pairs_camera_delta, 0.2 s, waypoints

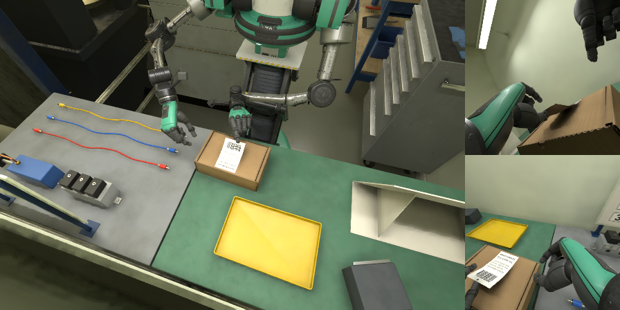R -143 -57 802, 57 59 57, -33 80 -51, 13, tips 15 28 125, 15 67 125, 6 44 75, -10 40 66, -21 39 60. L 16 -51 838, 9 99 -5, 0 5 100, 6, tips 15 -44 124, 13 -85 125, 7 -45 62, -10 -43 56, -22 -42 51. Base. Camera 783, -3 -55 -84

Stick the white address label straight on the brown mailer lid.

R: position x=+0 y=+0 z=+0 grip=-1 thumb thumb_x=+0 thumb_y=-1 thumb_z=+0 index index_x=+0 index_y=+0 index_z=+0 middle middle_x=+0 middle_y=+0 middle_z=+0 ring ring_x=+0 ring_y=+0 ring_z=+0 little little_x=+0 little_y=+0 little_z=+0 | L: position x=+2 y=+2 z=+8 rotation rx=-0.4 ry=-0.3 rz=+0.2 grip=+1 thumb thumb_x=+0 thumb_y=+0 thumb_z=+0 index index_x=+0 index_y=+0 index_z=+0 middle middle_x=+0 middle_y=+0 middle_z=+0 ring ring_x=+0 ring_y=+1 ring_z=+0 little little_x=+0 little_y=+0 little_z=+0 | base forward=+0 left=+0 turn_left=+0.0
